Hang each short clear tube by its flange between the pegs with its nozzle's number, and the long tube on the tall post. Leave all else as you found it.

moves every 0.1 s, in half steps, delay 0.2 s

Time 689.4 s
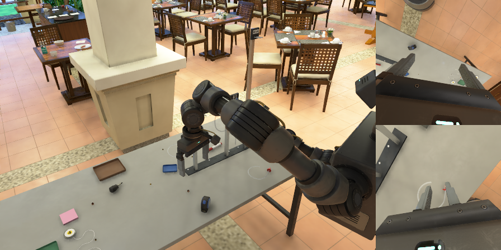C532 R605776596508593536597501477034e665745541 L497672455500600500431500428110e534597403

R511524489477526508500
R509518490479524507500
R506512493481522507500
R501506496486516506500
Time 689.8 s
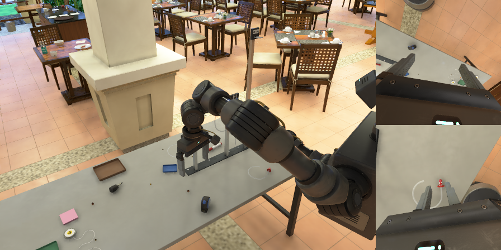C532 R608781594508598519591500460034e661746537 L497672455500600500431500428110e534597403

R501504498491512504500
R501502498495506503500
R501500498
hold
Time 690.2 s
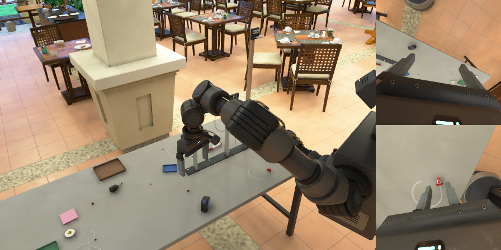C532 R609782593506599510587500451034e658746535 L497672455500600500431500428110e534597403

hold
hold
R499518502
R499536504498500499500
R499548504
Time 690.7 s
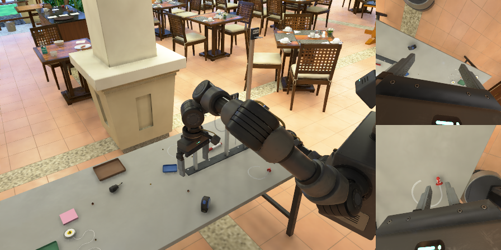C532 R608782593505599511587500452034e658746535 L497672455500600500431500428110e534597403

R499548504
R501546502499498502500
R503544503
R501536502
